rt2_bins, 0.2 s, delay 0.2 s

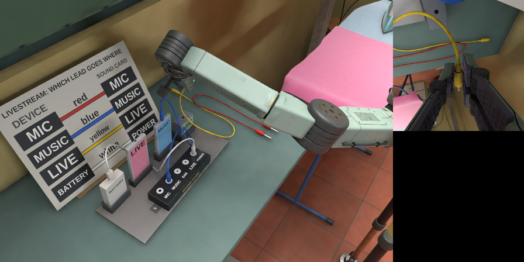R 774 279 188, 28 -50 -82, 95 3 30, 10. Base. Camera 264 913 810, 42 -57 -71, -80 -60 1

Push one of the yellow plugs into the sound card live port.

0 115 138 129 134 94 101 255 128 128 128
